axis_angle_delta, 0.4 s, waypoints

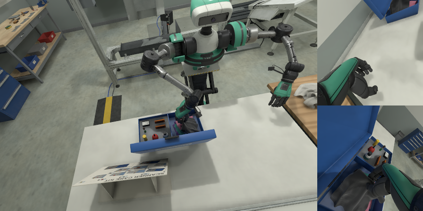R 494 -258 969, 0 16 -99, -1 -99 -16, 0, tips 16 43 122, 21 57 124, 4 57 124, -12 55 122, -28 56 109. L 460 321 965, 0 0 -100, -77 64 0, 44, tips 15 -17 124, 21 -76 126, 4 -76 125, -13 -77 122, -27 -79 109. Base. Camera 974 -364 1781, -62 -4 -78, 12 98 -14

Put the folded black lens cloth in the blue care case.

right position: 0.0 -2.0 -1.5; rotation: 1.00 -0.05 0.03 2.0; thumb: 0.0 0.8 -0.3; index: -0.1 -0.5 -0.2; middle: 0.0 -0.1 0.0; ring: 0.0 0.1 0.0; little: 0.0 0.0 0.0
left position: 0.0 0.0 0.0; gripper: 4.4; thumb: 0.0 0.0 0.0; index: 0.0 0.0 0.0; middle: 0.0 0.0 0.0; ring: 0.0 0.0 0.0; little: 0.0 0.0 0.0
base: 0.0 0.0 0.0
